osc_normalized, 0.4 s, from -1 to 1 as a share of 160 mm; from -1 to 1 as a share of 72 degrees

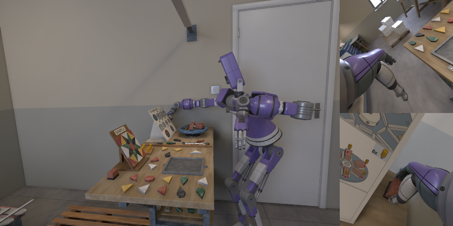R 443 -732 64, 0 0 -100, 83 -56 0, 54, tips 15 11 125, 23 80 125, 6 80 125, -10 41 57. L 415 423 158, 0 0 -100, -64 -77 0, 96, tips 15 12 123, 21 -106 124, 4 -106 125, -13 -107 122. Base. Camera 1043 1266 480, -30 -94 -15, -95 31 -5

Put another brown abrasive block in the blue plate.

[-0.331, 0.205, 0.302, 0.000, 0.000, 0.000, 0.19, 0.000, 0.000, 0.000, 0.000, 0.000, 0.000, 0.000, 0.000, 0.000, 0.000, 0.011, -0.009, 0.000, 0.000, 0.000, 0.000, 0.000, 0.000, -1.00, 0.000, 0.000, 0.000, 0.000, 0.000, 0.000, 0.000, 0.000, 0.000, 0.000, 0.000, 0.000, 0.000, 0.000, 0.000]
